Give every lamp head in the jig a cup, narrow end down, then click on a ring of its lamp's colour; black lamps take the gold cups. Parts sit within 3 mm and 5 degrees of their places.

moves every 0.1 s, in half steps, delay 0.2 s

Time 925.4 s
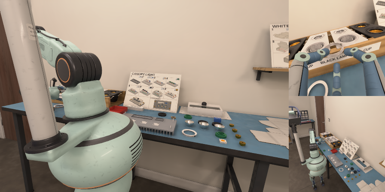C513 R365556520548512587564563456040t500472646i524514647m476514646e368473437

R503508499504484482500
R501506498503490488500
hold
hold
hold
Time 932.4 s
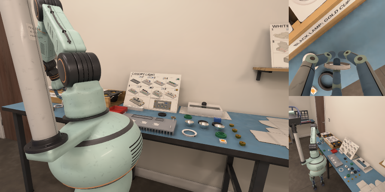C513 R368563506523593530508529405009t500488647i510506647m489506647e390443437

R503502495483520520500
R501502494483520520500
R501500494482518517500
R500502496483518516500
R500502496485516517500
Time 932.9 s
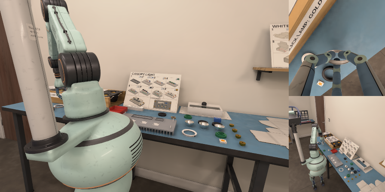C513 R369563504510599511487512402009t500488647i510506647m489506647e395443441

R502500497490512513500
R501500498493508507500
hold
hold
R501500498
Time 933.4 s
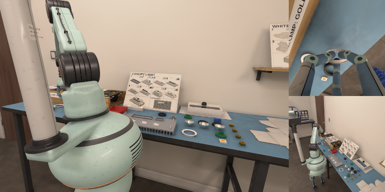C513 R368564503500600500475500403009t500488647i510506647m489506647e398443444

hold
hold
hold
R500504500
R500510500
R500516500
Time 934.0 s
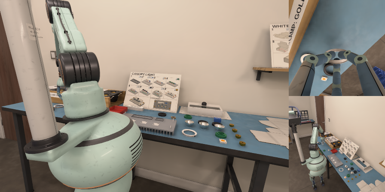C513 R369564503500600500475500403009t500488647i510506647m489506647e399443444

R502522501499500502500
R503524502
R510524504
R517520506
R524516508
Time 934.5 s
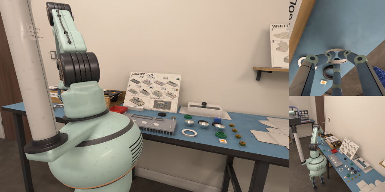C513 R369569503500600500475500403009t500488647i510506647m489506647e398446446

R526516507
R526518507
R525518506
R522520506
R516518505
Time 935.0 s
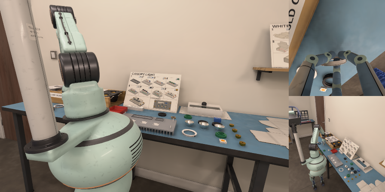C513 R376574505500600500475500403009t500488647i510506647m489506647e400448449

R510512504
R506506501
hold
hold
hold
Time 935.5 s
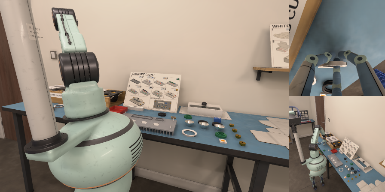C513 R379577506500600500475500403009t500488647i510506647m489506647e401450451

Rt500489500i510506500m490506500
Rt500477500i521512500m480512500
R502500501t500474500i523513500m477514500
hold
R502500501i509505500
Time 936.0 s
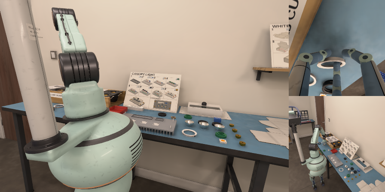C513 R379577506500600500475500403039t500471647i523513647m477513647e401450451

R503500499
R503500499
R502500501
R502500501
R503500502
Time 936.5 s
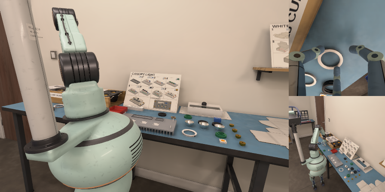C513 R380577506500600500475500403066t500459647i535520647m464521647e401449451

hold
R502500501
hold
R503500499
hold
R502500501
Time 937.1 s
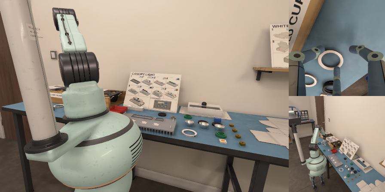C513 R380577506500600500475500403066t500459647i535520647m464521647e401449452

R502500501
Rt500501500i498499500m502499500
R502494501t500505499i494496499m506496499
R500488500500502500500t500501500i499499500m501499500
R497480498500508500500
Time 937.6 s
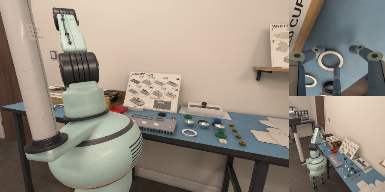C513 R381577507500600500475500403065t500460647i535520647m465520647e401449452

R492476497500514500500m498501500
R489480495500522500500i501501500
R486488496500532500500
R483490497501536498500
R482492496500538500500
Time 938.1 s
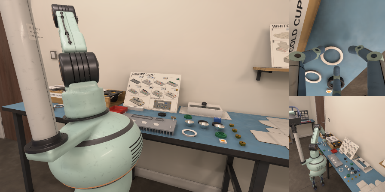C513 R379572506499600500462500408063t500460647i534519647m466520647e402447449

R480492495500538500500
R482494496500534500500
R488496497500526500500
R494498499500516500500
R497498498
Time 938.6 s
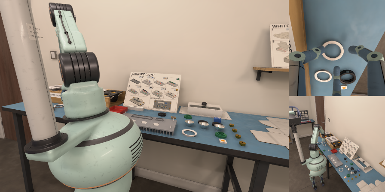C513 R374570505500600501433500425063t500460647i534520647m466520647e400446448

hold
hold
hold
R501504503498506499500
R499506506498514499500
R496512510500522500500
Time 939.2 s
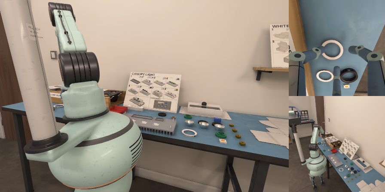C513 R374570504500600501430500429063t500460647i534520647m466520647e400446447

R494516513500530500500
R495520516500534500500
R495524516500532500500
R495528511502524501500
R499532506500514500500
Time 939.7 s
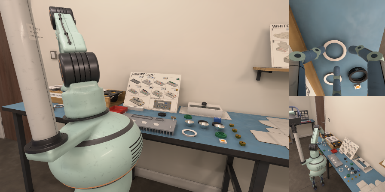C513 R373573507500600500416500446063t500460647i534520647m466520647e398450450

R500526504500506500500
R500518500
hold
hold
R500504500t500505500i496498501m505498500
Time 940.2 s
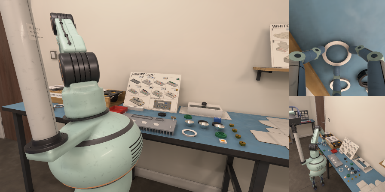C513 R372580509500600500410500457063t500460647i534519646m466520647e397455453

hold
Rt500506500i496498500m504497500
Rt500502499i498499499m502499499
Rt500505498i493496498m506496498
Rt500508498i489493497m511494497
Rt500510498i487492497m513493497
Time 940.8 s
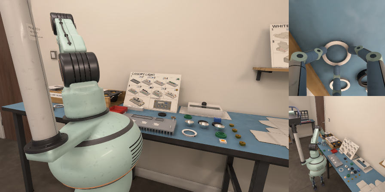C513 R372580509500600500410500457056t500465646i532519646m469518646e397455453

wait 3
R500494500500500500500
R500480500500502500500
R500448500500504500500
R501422498500506500500
R502406501500508500500
R504402505500512500500
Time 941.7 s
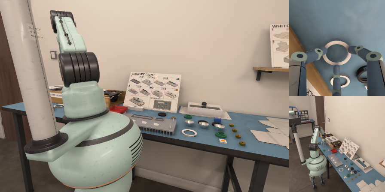C513 R372574509500600500409500459055t500465647i533519647m470517647e398451451

R513418520500512500500
R522440540498510499500
R535468564498510499500
R548490582500512500500
R555500590500512500500
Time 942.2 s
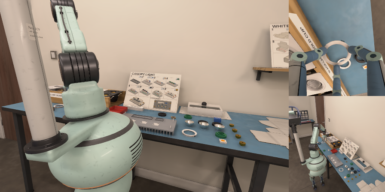C513 R375551513500600500405500468055t500465647i533519647m470517647e404442446

R554502592500512500500
R550502587500510500500
R546502578501510498500
R536500560503508499500
R521500534
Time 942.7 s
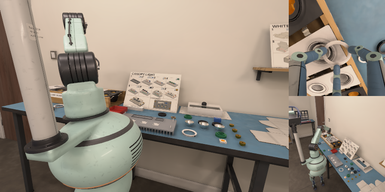C513 R389550537500600499402499478055t500465647i533519647m470517647e410454460

R509500515
hold
hold
hold
R500500500
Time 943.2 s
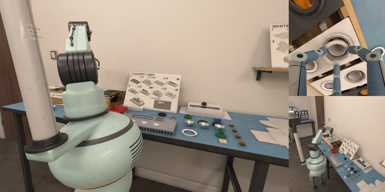C513 R394550546500600500402500482055t500465647i533519647m470517647e413460465

R500502500
R500508500
R498514499
R498520499
R500524500
R500522500
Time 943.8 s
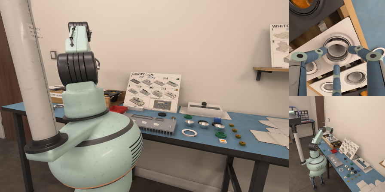C513 R394552546500600500402500482055t500465647i533519647m470517647e413461465

R500516500
R500508500
hold
hold
R500502500
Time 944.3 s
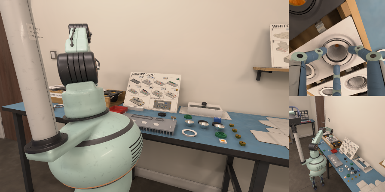C513 R394557546500600500402500482055t500465647i533519647m470517647e413463466

R500506500
R500512500
R500518500
R500526500
R500534500
R500540500
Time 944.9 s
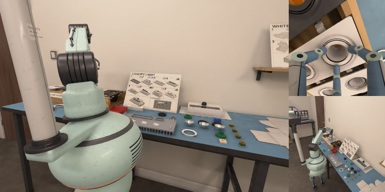C513 R394558546500600501402500482055t500465647i533519647m470517647e413463466

R500544500
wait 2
R500538500
R500532500
R500520500
R500510500
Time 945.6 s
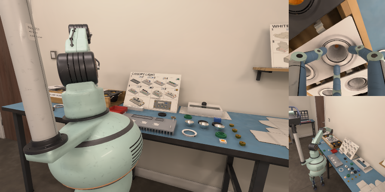C513 R394558546500600501402500482056t500465646i534519646m470517646e413464467

R500504500
R500500500
R500500500
hold
R500500500
hold
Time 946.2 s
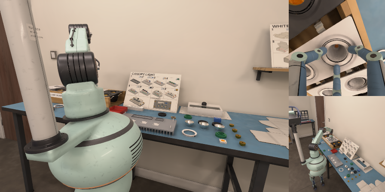C513 R394558546500600500402500482055t500465647i533518647m470517647e413463466

hold
R500498500
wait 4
Rt500507498i488493496m509495497
Rt500502499i494497498m503498499
Rt500496500i499500499m497502500
Rt500495500i501501499m496503500
Rt500495500m495503500
Rt500498500m497502500
hold
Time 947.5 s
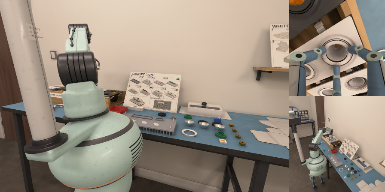C513 R394557546500600500402500482059t500463646i533519646m468518647e413463466

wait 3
Rm498501500
hold
hold
Rt500499501m498501501
hold
R500494500
R500482500500502500500m497502500
R510468495500504500500m499501500
R524460484500506500500m501500500
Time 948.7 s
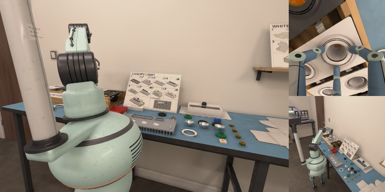C513 R394556546500600500402500482063t500460647i534519646m465520647e413463466

R545470465500510500500
R567486449500514500500t500500499
R582498440498514499500
R587506436498514499500
R588510434498514499500
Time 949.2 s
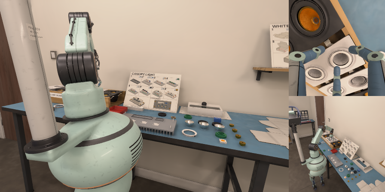C513 R406550537500600501400500491063t500460647i534519646m466520647e417451460

R588508434498514499500
R589508435498514499500
R587510436500514500500
R588510434500514500500
R588508434498514499500
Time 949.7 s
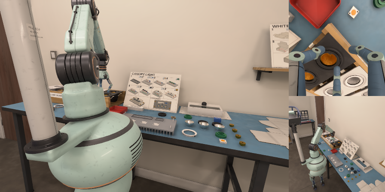C513 R430552519500600500400500504063t500460646i534519646m466520647e426437450

R588508434498514499500
R586508438498514499500
R587510436498514499500
R587510436499514497500
R586508438499514497500
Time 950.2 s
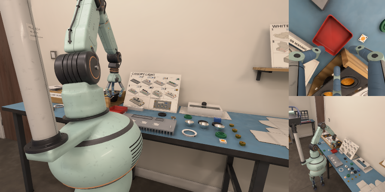C513 R454554501499600500402499518063t500460646i534519646m466520647e436430443

R587508436498514499500
R588510434498514499500
R587510436498514499500
R587508436498514499500
R587508436499514497500
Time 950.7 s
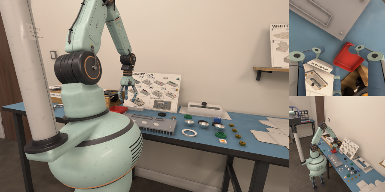C513 R478557483499600500405499531063t500460646i534519646m466520647e448426437

R589510435501514498500
R588510437500514500500
R589508435498514499500
R589508435498514499500
R589508435499514497500
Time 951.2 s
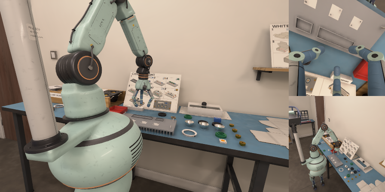C513 R502559465499600501410499543063t500460646i534519646m466520647e462426432

R589510435499514497500
R586510438498514499500
R588510437498514499500
R589508435498514499500
R589508435498514499500
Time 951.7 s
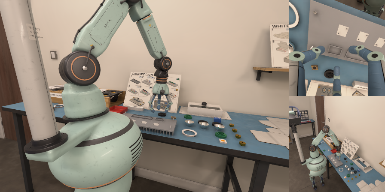C513 R526562447499600500416499555063t500460646i534520646m466520647e478428425

R586508438499514497500
R587510436499514497500
R578514442498514499500
R568522451498512499500
R546526467499510497500
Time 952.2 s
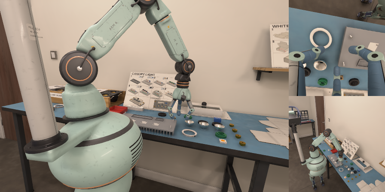C513 R550564430499600500424499565063t500460646i534519646m466520647e494434416

R521526485
R508516495498504499500
hold
hold
R502510501
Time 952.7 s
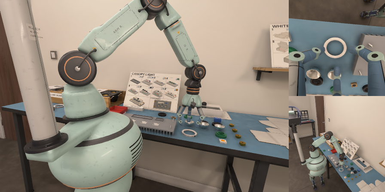C513 R559570423500600499429500571063t500460646i534520646m466520647e504440412

R504524500
R506538499
R506546499
R503538499501500498500
R500522500
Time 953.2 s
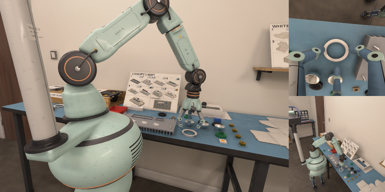C513 R560576423500600499429500570063t500460646i534520646m466520647e506443413

R500510500
R500504500
Ri496498501
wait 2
Ri495498500
Rt500502500i497498499m503498499
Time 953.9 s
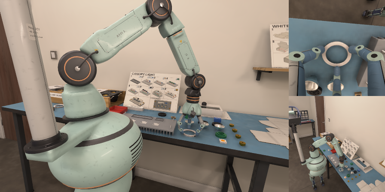C513 R560580423500600500429500570063t500460646i534519647m466520647e509447414

Rt500505499i492496498m508496498
Rt500506499m508495498
Rt500506499i491495498m509495498
Rt500505499i491495498m509495498
Rt500504499i489495497m510495497
Rt500505499i488494497m511494497
R500502500
R499496502
R496484507
R490462520
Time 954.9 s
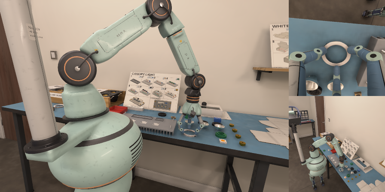C513 R560580423500600500429500570056t500465646i532517646m468518646e509447414

R482442533
R475430548
R472426556
R471428558
R474438550
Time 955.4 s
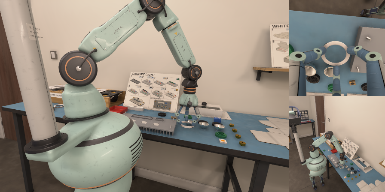C513 R556568430501600500429501571056t500464646i530517646m468518646e501439416

R481454535
R489472521
R496488510
hold
hold
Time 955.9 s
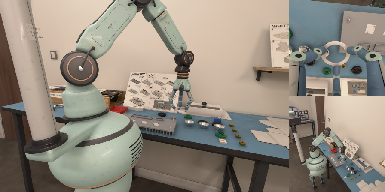C513 R550553442501600500429501571056t500464646i530517646m468518646e489432419

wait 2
B501500500
B506500500
B513500500
B520500500
R496500502500500500500 B526499500
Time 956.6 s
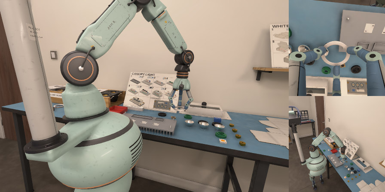C513 R550553442500600500429500571056t500464646i530517646m468517646e488432419

R497500501 B532499500
B538499500
B543499500
B548499500
B553499500
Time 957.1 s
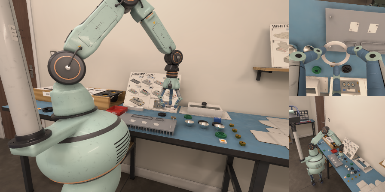C513 R535553448500600500429500570056t500464646i530517646m468517646e474432425

B558499500
B561499499
B564499499
B568499500
B570499500
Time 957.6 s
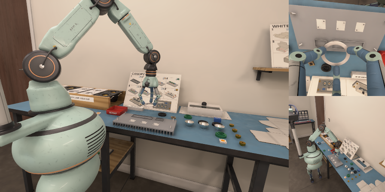C513 R507553458500600500429500571056t500464646i530517646m468518646e446432435

B571498500
B572498500
B572499500
B572499500
B571499500
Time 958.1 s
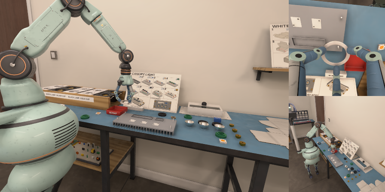C513 R471553471500600500429500571056t500464646i530517646m468517646e410432448

B570499499
B566498499
B565498500
B561499500
B558499500
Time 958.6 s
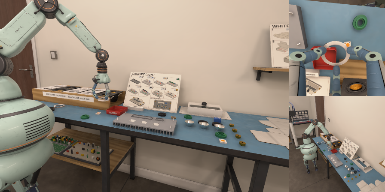C513 R434553484500600500429500571056t500464646i530517646m468517646e374432461

B554499500
B549499500
B544499500
B538499500
B532500500
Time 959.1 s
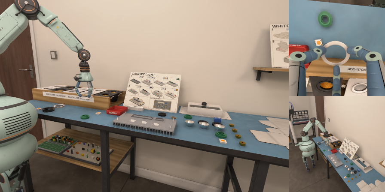C513 R405553494500600500429500571056t500464646i530517646m468518646e344432471

B525500500
B520500500
B513500500
B507500500
hold
